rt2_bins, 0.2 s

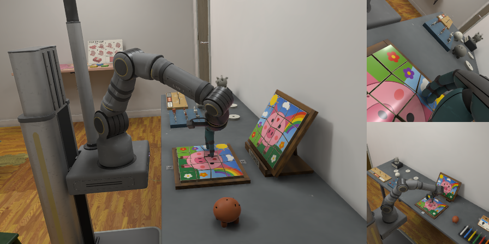R 397 -182 31, -1 0 -100, 8 100 0, 45, tips 12 9 105, 20 67 105, 5 66 105. Base. Camera 261 -997 420, 6 94 -33, 100 -8 -5

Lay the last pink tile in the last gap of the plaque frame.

0 128 128 134 128 128 128 59 128 122 128 128 135 128 128 137 128 128 128 128
